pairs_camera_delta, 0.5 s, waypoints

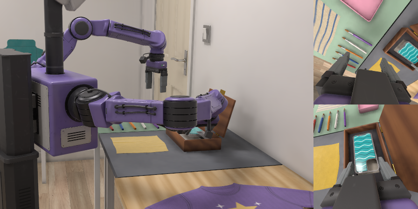R 160 101 1599, -20 52 83, 97 -3 25, 75. L -4 -75 1819, -3 98 22, 61 19 -77, 94. Base. Camera 508, 3 -98 -22

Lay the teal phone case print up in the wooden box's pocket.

R: position x=-1 y=+24 z=+6 rotation rx=-1.0 ry=+0.3 rz=-0.2 grip=-8 | L: position x=+0 y=+0 z=+0 | base forward=+0 left=+0 turn_left=+0.0
